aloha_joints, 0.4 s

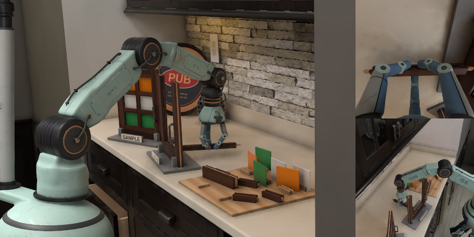R joints 5 44 65 3 66 -120, 604 -44 42, -6 4 -100, -40 91 6, 21, tips 0 -18 145, 15 6 144, -18 11 146. Torso joints 282. Base. Camera -1045 -1320 615, 74 64 -22, 65 -76 -5
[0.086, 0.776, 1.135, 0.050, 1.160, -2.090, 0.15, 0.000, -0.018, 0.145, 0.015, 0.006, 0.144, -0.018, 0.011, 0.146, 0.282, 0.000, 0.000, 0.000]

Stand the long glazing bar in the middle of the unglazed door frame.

[0.086, 0.755, 1.116, 0.050, 1.201, -2.088, 0.04, 0.000, -0.016, 0.145, 0.011, 0.006, 0.143, -0.010, 0.006, 0.143, 0.282, 0.000, 0.000, 0.000]
